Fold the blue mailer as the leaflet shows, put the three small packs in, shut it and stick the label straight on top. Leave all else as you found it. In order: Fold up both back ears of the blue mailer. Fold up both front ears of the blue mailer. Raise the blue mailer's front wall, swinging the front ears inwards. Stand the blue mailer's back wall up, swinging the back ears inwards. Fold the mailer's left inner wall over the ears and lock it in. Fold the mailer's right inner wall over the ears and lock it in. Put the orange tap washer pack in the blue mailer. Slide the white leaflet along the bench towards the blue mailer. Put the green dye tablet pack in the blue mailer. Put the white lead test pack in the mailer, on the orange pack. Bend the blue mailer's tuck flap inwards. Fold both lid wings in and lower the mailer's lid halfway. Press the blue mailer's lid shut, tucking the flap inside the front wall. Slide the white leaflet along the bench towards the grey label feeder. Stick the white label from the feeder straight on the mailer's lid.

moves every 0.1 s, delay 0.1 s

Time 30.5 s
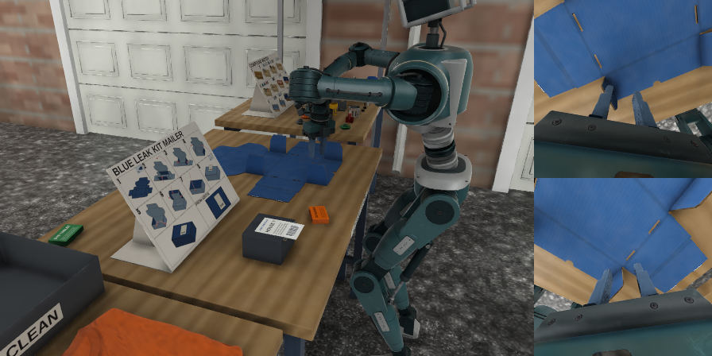C526 R550649655500600500459500591035e596575708 L543648606498600507583498555031e524568534

R525500517500528500487 L499503509503472493481
R525500517499527500500 L499506510503473494500e499505501
R525501518499527499489 L499511509503474494488
R527502518500528499500 L500523507502480495500
R526504518500527500491 L499535505501488497500
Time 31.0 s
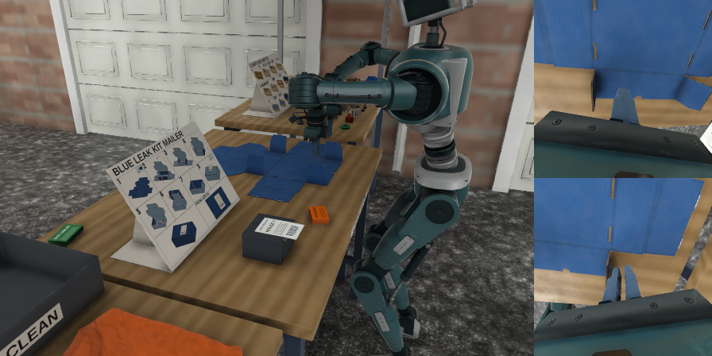C526 R564649664500600500509500600006e611575717 L543652611505599513545486588000e524572534

R522511515500522500500 L500541502501494499500
R516518511500516499500 L500541500e500521506
R509521506500509499500e506507502 L500531500500500500500
R503520502500503500500 L499517500
R500519500 L500511500
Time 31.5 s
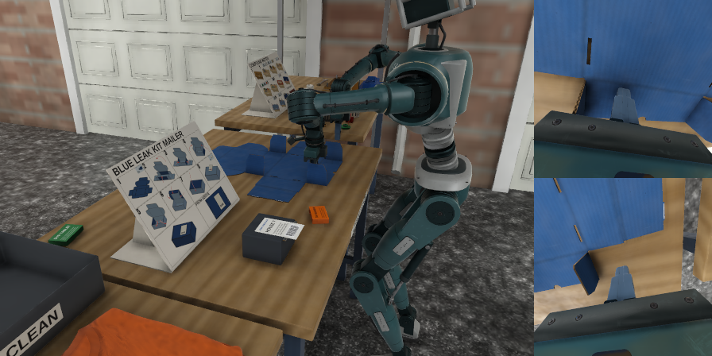C526 R573656670500600500539500592000e622579722 L543670612506599514538484591000e523584537

R500518500 L500510499
R499511500 L500510499
hold
hold
hold
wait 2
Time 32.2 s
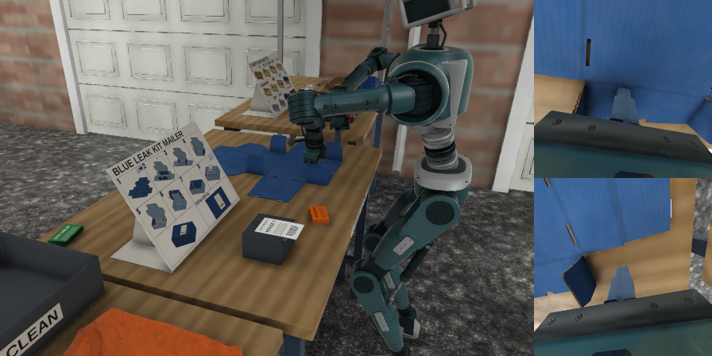C526 R573662670500600500539500592000e621581721 L543671612506599515538484591000e524585538

R498500501
hold
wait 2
R496500492493500502500
R493499484487500505500
R492493482490500504500
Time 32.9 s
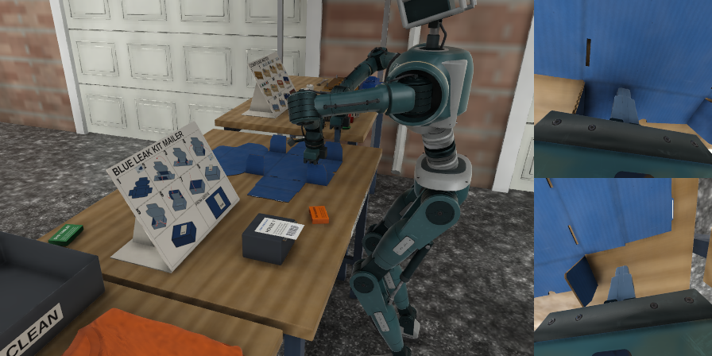C526 R572662668498600496539504592000e621582721 L543671612506599515538484591000e524585538

R492489481
R490490477
R488495473e471497489
R487501471
R487505472
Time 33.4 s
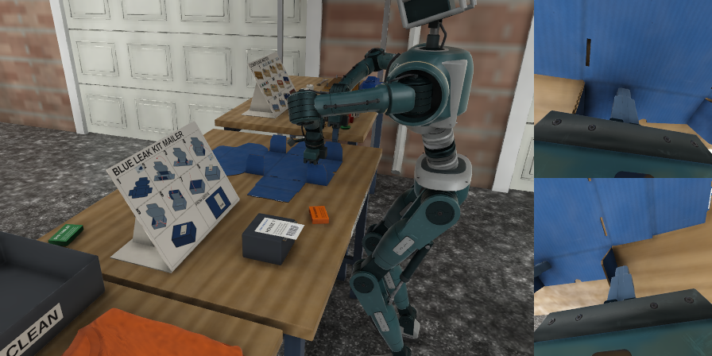C526 R567658657495599487538514591000e615582719 L543671612506599515538484591000e524585538

R489511473
R490516475
R491520480498500501500
R493522486
R496521493
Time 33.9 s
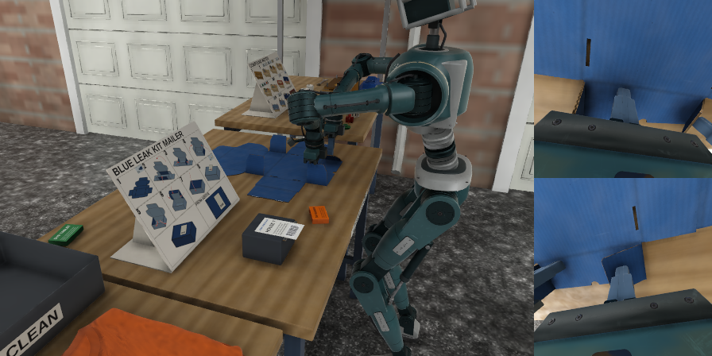C526 R561664643494599487538514591000e601587711 L543671612506599515538484591000e524585538

R499514499
R502492508502500499500
R506472517505500498500e506476508
R510467528507500497500
R513474534508500496500 L500506499
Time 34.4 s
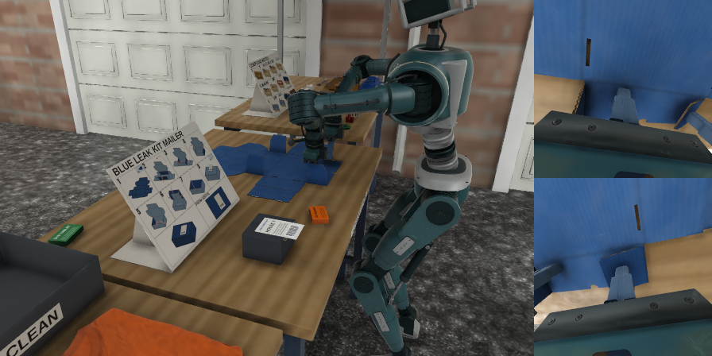C526 R561666643495599488538513591000e601586711 L543671612506599515538484591000e524585538

R509486524 L500484499
R503495509502500499500 L500458499
Re500500500 L500440501e500466490
L501441500e501465490
L501464500
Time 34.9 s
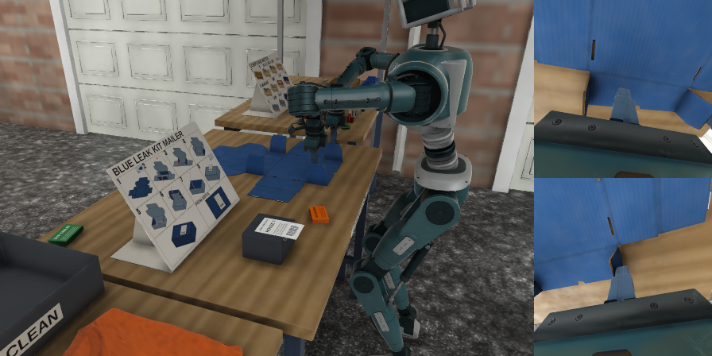C526 R566657654499600497539504592000e607580715 L543656611506599515538484591000e523576535

hold
L500500500
hold
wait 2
L501501500
R501501500
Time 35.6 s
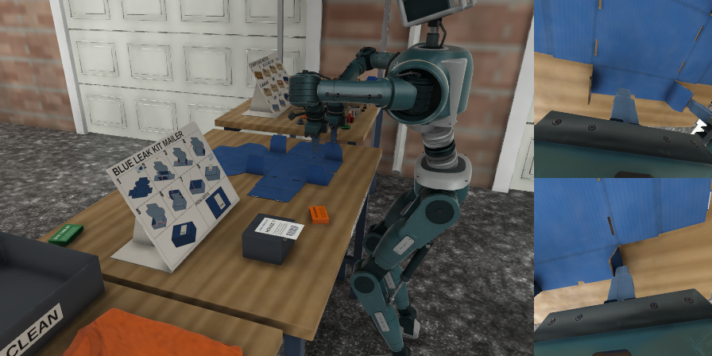C526 R566657654499600497539503592000e606580715 L543647611506599514538485591000e524571533

L501501500
hold
hold
hold
R493484497500493500510 L500501496499510502514
R486471494500484500520 L500501492498520505527
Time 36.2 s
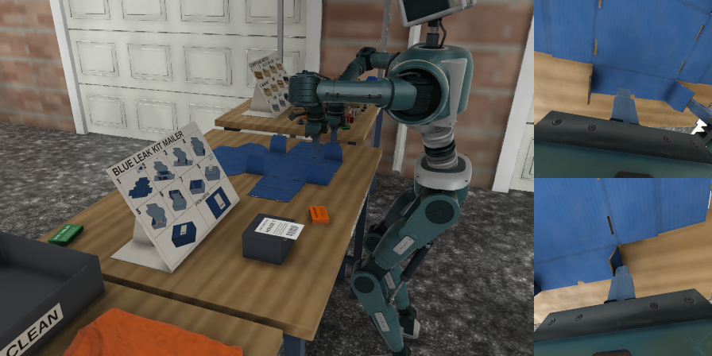C526 R566657654499600497539504592000e607580715 L543647611506599514538485591000e524571534

R479477491501477500500 L500500490498524506500
R476493490501472500525 L500500490497525506528
R474500490501470500500 L499500490497524506500
R475501490501469500519e480498484 L499500491497524506523e501493500
R476500490501469501500e482497483 L499500491498524506500e501492498
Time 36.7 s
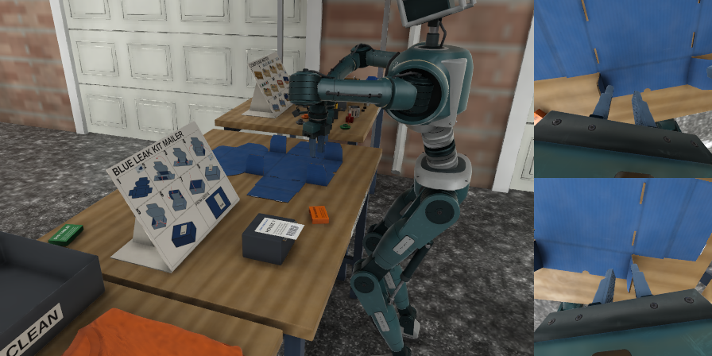C526 R555649650500600497497503600031e598576710 L543647607501600509573494568038e524570533

R476500491501469501515e484499486 L500500491498524506517
R475500490501468501500e484501485 L500500491497524506500
R475501490501469500515e483503483 L499501492497524506515
R475501490500469500500e484501481 L499501492497524506500
R475501490500469501516 L499500492498524506516
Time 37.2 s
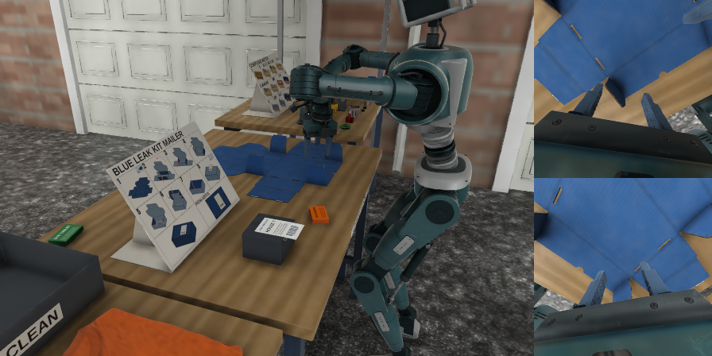C526 R541649644500600499442501582064e588576701 L543647602493600506596505529073e524566532

R474505490501470501500 L500500491498524506500
R475512490501471501507 L500501491497524506518
R482527493501479500500 L499504491497524506500
R490539496500489500500 L499506492497523505512e501497498
R496542498500496501500 L500515493498519504500e500502501
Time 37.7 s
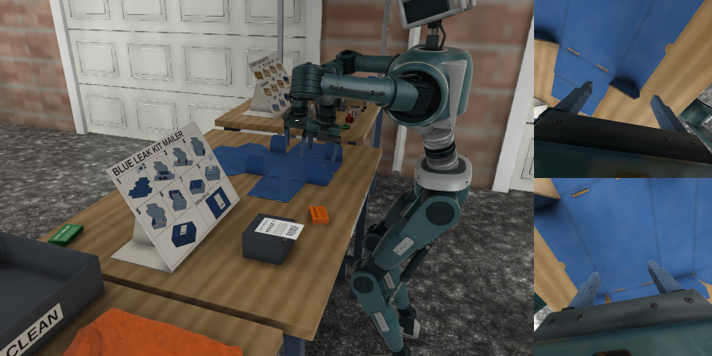C526 R529653640500600500411500545083e580581690 L543647598485599506598516488102e525565529

R499539500500499501500 L500525495499514504500
R500530500 L500534497499508502500
R500520500 L500534500
R500510501 L501523500
R500510501
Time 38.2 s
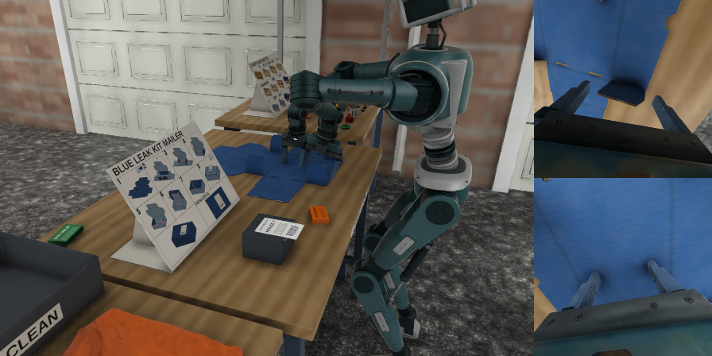C526 R528671639500600500408500539083e579590687 L543661595481598508590521461110e524572532

hold
hold
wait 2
L497500501
hold
hold
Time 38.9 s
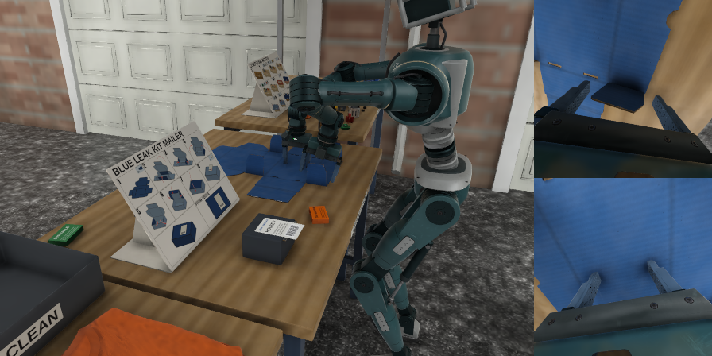C526 R528671639500600500408500539083e579590687 L543663595481598508590521462110e524573532

L499500500
hold
L498500501
R502511502 L492498502
R504513503 L485495504
L484488505500500500500
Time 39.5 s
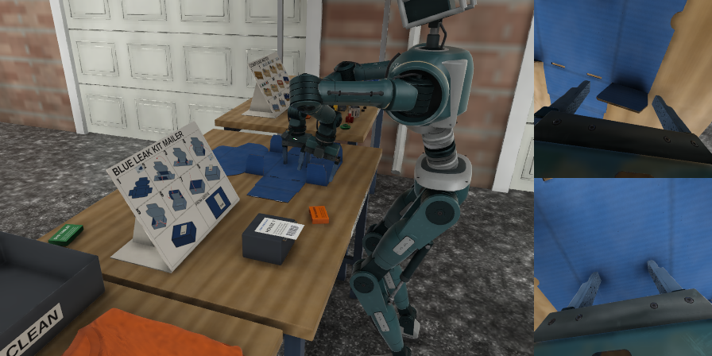C526 R528671639500600499408500539083e579590687 L540662596481598508590521462110e524573531

L487482506501501501496
L485478507
L481477508501500502483e503483498
L476479510
L473482512501499503484
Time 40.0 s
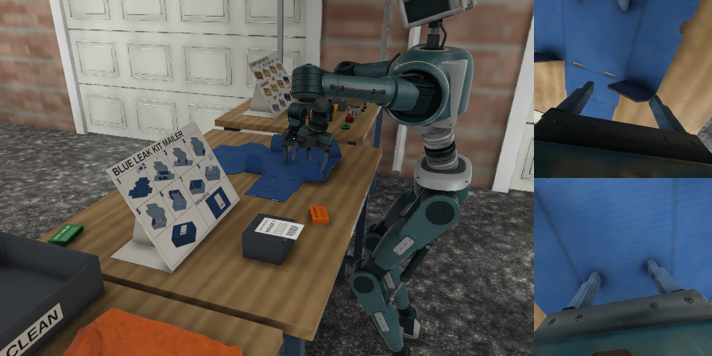C526 R528671640500600499408500539082e579590687 L534652598481598508590521461094e525566529

L471488513500499501500
L470495512498500497488
L473502511497500494500
L475507511497500492492
L479510510497500491500
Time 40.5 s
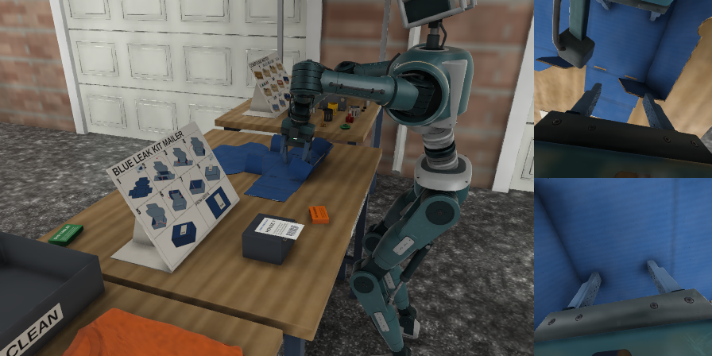C526 R528671640500600499408500539082e579590687 L520648604487599505591514461069e525564532

L482511508497500491496
L487512506497500493500
L489509504498500496491
L488492504500500500500e500495505
L483474505501500503482e502484500
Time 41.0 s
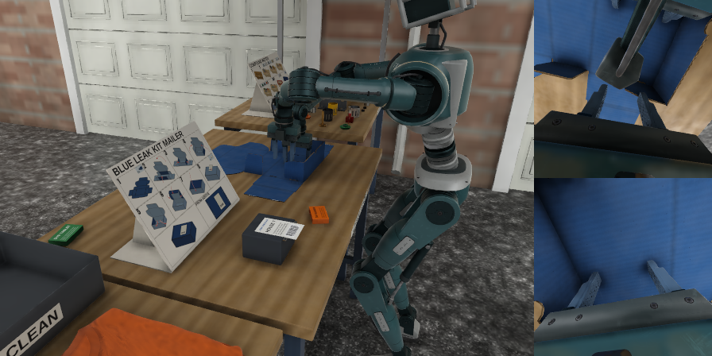C526 R528671640500600499408500539082e579590687 L513652607500600500592500461054e524569539

L478477507502500505500e502486501
L472490509503500507475e500498505
L465499511503500507500e499503509
L460501514503500506482
L454503519502500505500
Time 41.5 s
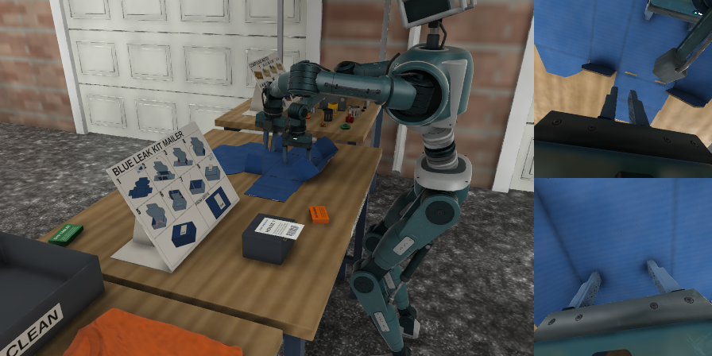C526 R528671640500600499408500539082e579590687 L498644612490599505591511461015e524566541

L449505523501500504489
L450506523
L455506521501500502500
L466505516
L483503509
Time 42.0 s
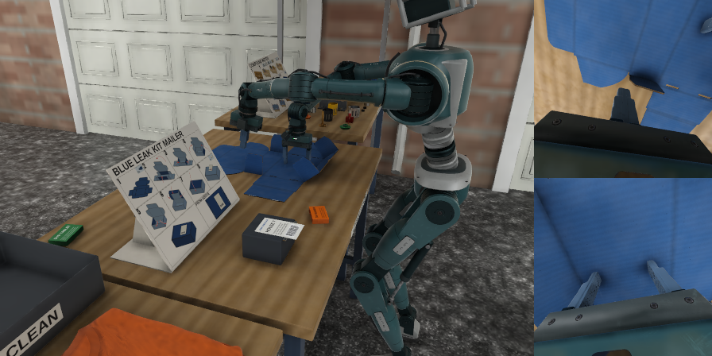C526 R528671640500600499408500539082e579590687 L474646623485599507591517461000e525575559

L495501503
hold
hold
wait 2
L499502500
hold
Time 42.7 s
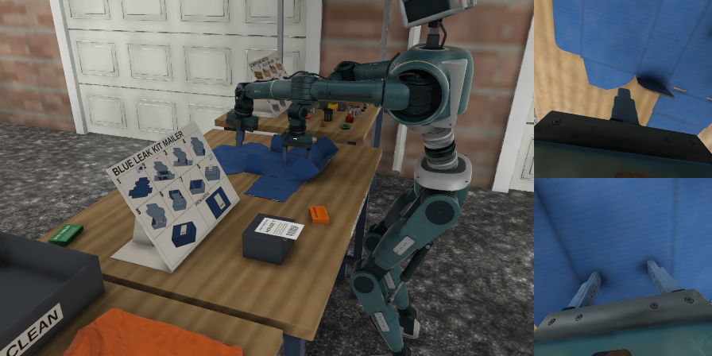C526 R528671640500600499408500539082e579590687 L472646625484598507591517461000e526578564

L500502501
hold
hold
R503514502 L497518505500502500500
R503515502 L495535509500503500500
L497545507e509526522
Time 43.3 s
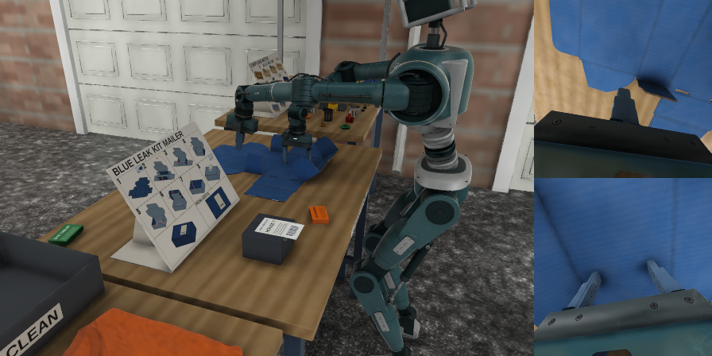C526 R528671640500600499408500539082e579590687 L471651626484598507590517460000e527580565

R503515503 L500541502500501500500
L506523498
L511504495500500501500
L512489494500500502500
L513483495501500502500
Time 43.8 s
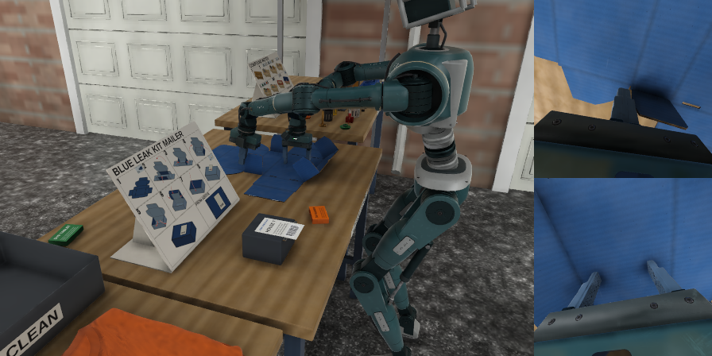C526 R528671640500600499408500539082e579590687 L474663625483598508589519458000e528587567

L515481495501500502500
L517480493501500502500
L521481491502500503500
L524484490502500504500e498474473
L525488489502500504500
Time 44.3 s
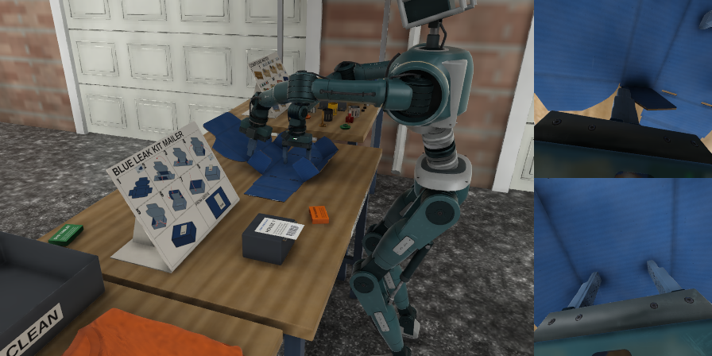C526 R528671640500600499408500539082e579590687 L483652621476597511588526459000e524575552

L526493489502500504500
L526497489502500504500
L525501490502500504500
L522505491502500504500
L520508491501500503500
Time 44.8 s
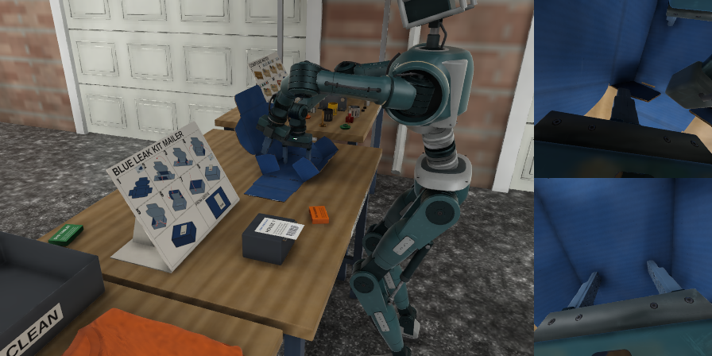C526 R528671640500600499408500539082e579590687 L497649616467593516584537461000e524566541

L516510492500500502500
L512512494500500502500
L506514497e499504500
R503511503 L502515499500500500500e499505502
R503492502 L499513500e499505503
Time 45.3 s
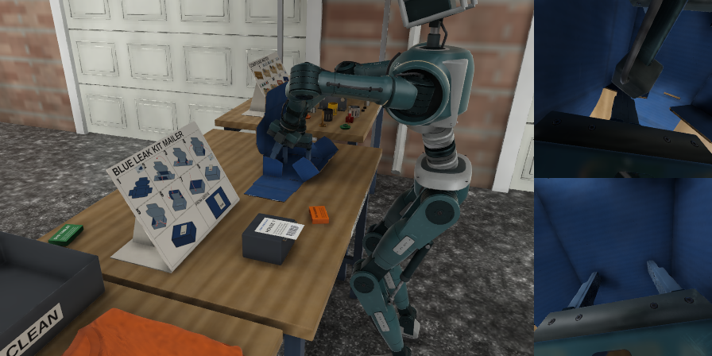C526 R528671640500600499408500539082e579590687 L504652612462591517582542462000e524566537

R503468502 Le500504503
R500447501e501468509
R503444501501499501503e504465510 Le499506503
R511452505501500502500e510468516
R525466511502501504506
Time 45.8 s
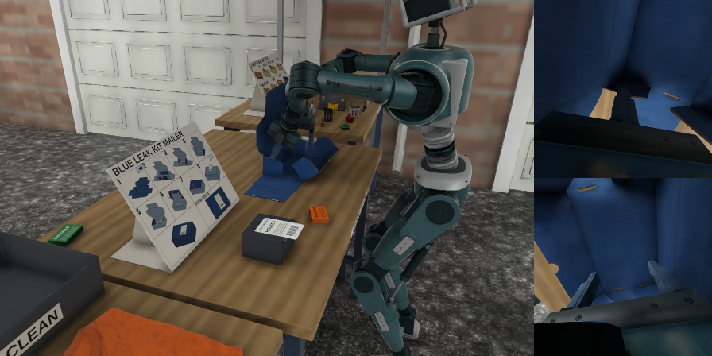C526 R530651640499600501408498539086e581579691 L504652612462591518582542462000e524565538

R536479517503502507500
R546493521504502509505
R548498522504501509500
R546501521504501508500
R534516516503501506500
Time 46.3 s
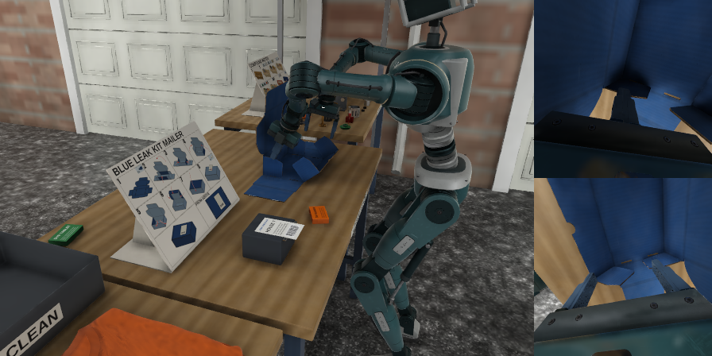C526 R552642649484598507410482540097e595570707 L504652612462591517582542462000e524565538

R520528510502501503500
R509522504501501501500e503508503
R502509501500500500503
hold
hold
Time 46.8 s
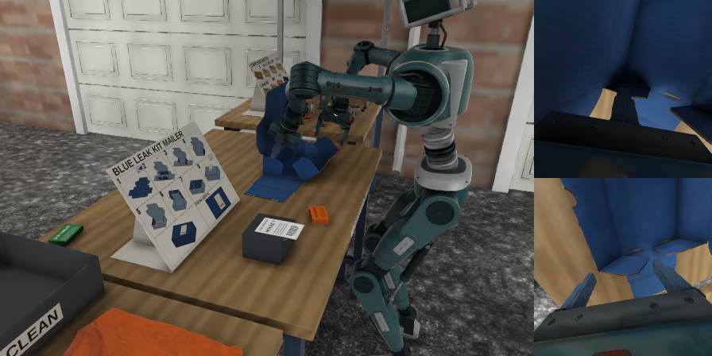C526 R561650653479597510412477541100e602574712 L504652612462591518582542462000e524566537

hold
hold
hold
R498501501
R497502501
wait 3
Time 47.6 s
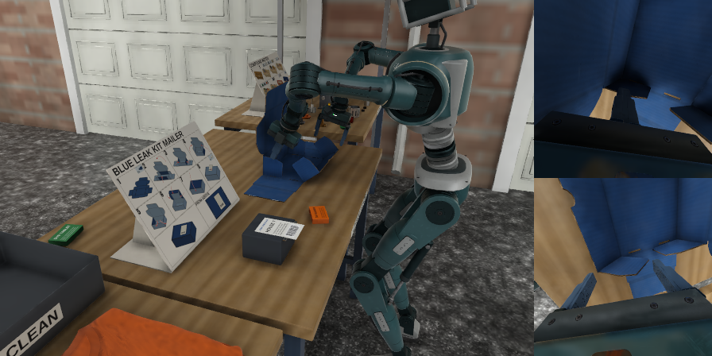C526 R560650653479597510412477541100e602574712 L504652612462591518582542462000e524566537

R493503504500500500497
R486505508500501500491
R482500510
R480493510500500500490
R477492510499500498500
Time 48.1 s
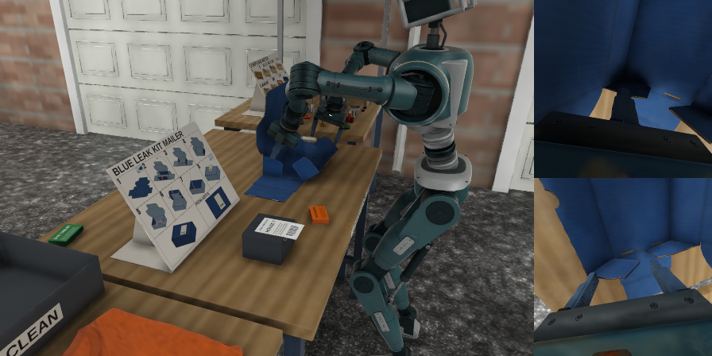C526 R556651656479597510412477542091e602574712 L504652612462591517582542462000e524566537

R474495512498500496490
R475501512497500493500
R475505511496500491493
R478509509496500490500
R481510508496500491497
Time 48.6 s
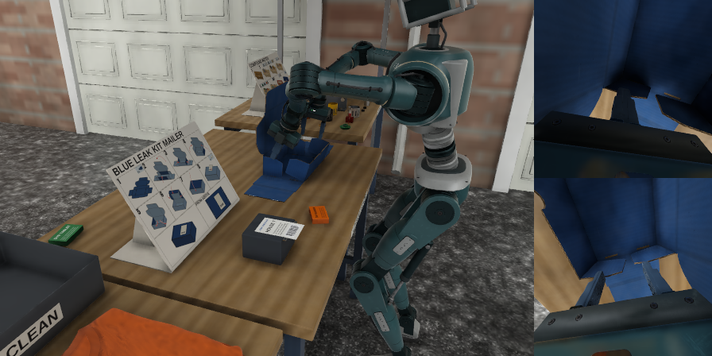C526 R543649662491599504410490542066e599574710 L504652612462591518582542462000e524566538

R486512507497500494500
R491513505498500497500e493505494
R495514503499500498500
R498515501
R500514501500500499500
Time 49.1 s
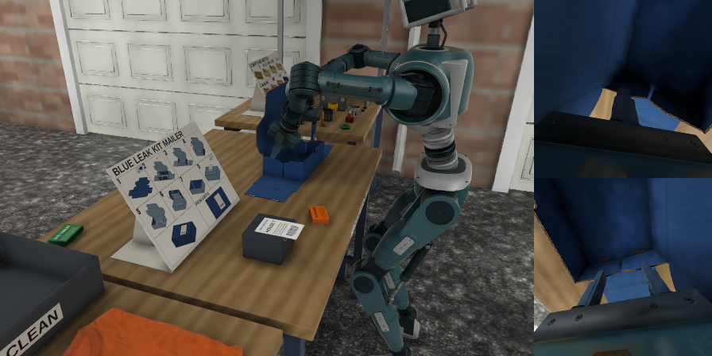C526 R537653664499600500410499543062e595576707 L504652612462591518582542462000e524566538

hold
hold
R501515501 L499501498500497497500
R501516500 L499491495500492496500
L497491488501483494500
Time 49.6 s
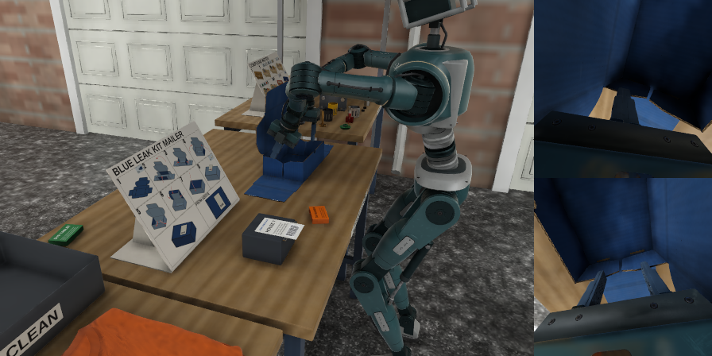C526 R537653664499600500410499543061e595577707 L504652611463591517584541465000e524566537

L495495485503476492500
L495501483503472491500
L496502484503471491500e501499495
L496503484503471491500e501499493
L496502484503471492500
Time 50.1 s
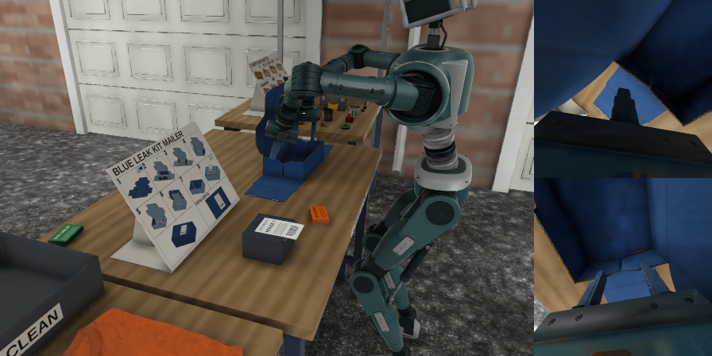C526 R537653664499600500410499543062e595577707 L503649603471595506595529509000e525565533

L497503483502471491500
L497503484503471491500
L496503484503471491500
L496504482503471492500
L495505480503471492500e503502486
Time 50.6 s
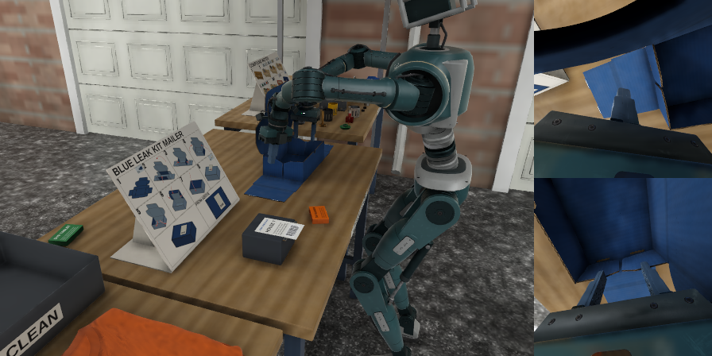C526 R537653664499600500410499543062e595577707 L502650594485599499579513559000e525568528

L494507475503471491500
L490512468503474492500
L487517461502478493500
L483523455501486496500
L482526456e508512478
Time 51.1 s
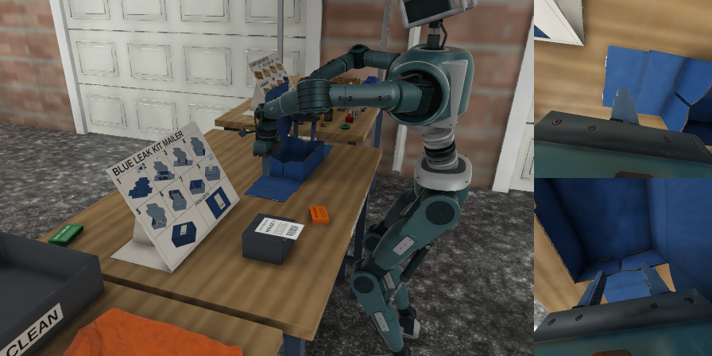C526 R537653664499600500410499543062e595577707 L497656576499600500544500590000e528572516

L485530468e505509488
L490531481
L495528493
L499524500
L502514507
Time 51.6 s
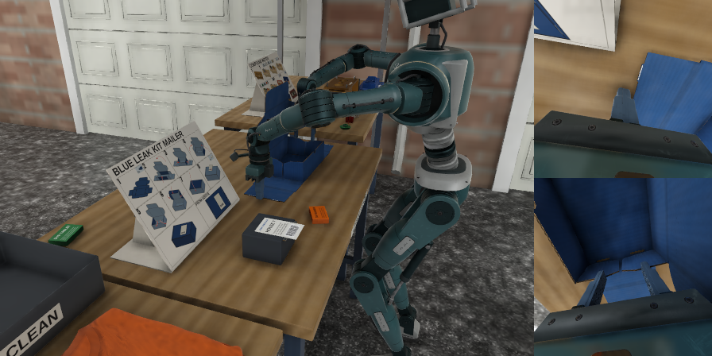C526 R537653664499600501410499543062e595577707 L492670564500600500543500590000e530578511

L503505512
L504503514
L505503514
L503501509
L503499509
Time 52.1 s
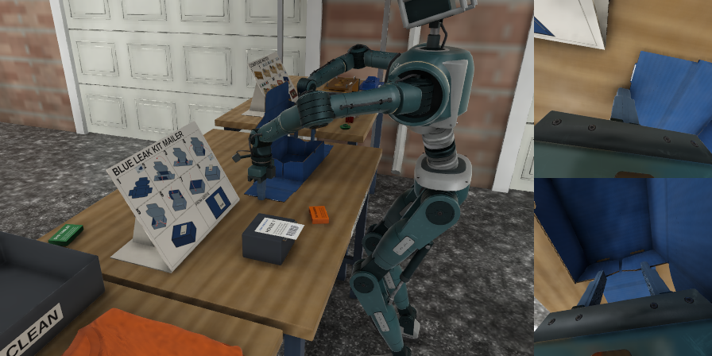C526 R537653664499600501410499543062e595577707 L493672567499600499542501591000e529579513

L503495509504500498500
L502491509507500497500
L501493509506501497500
hold
L501499508
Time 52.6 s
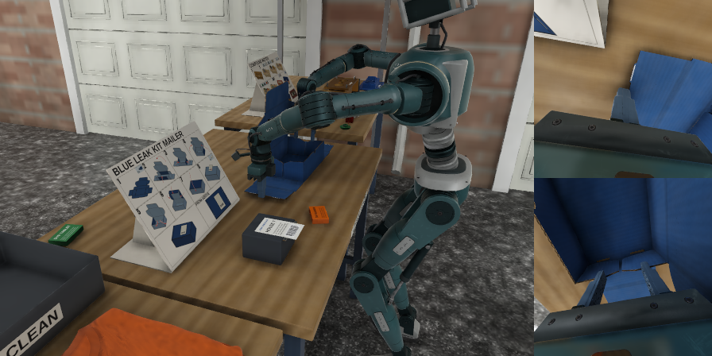C526 R537653664499600501410499543062e595577707 L494669567501600503542497591000e529579511

hold
L502498508503500498500
L503491510510500495500
L504483512518500492500
L506478517519500492500
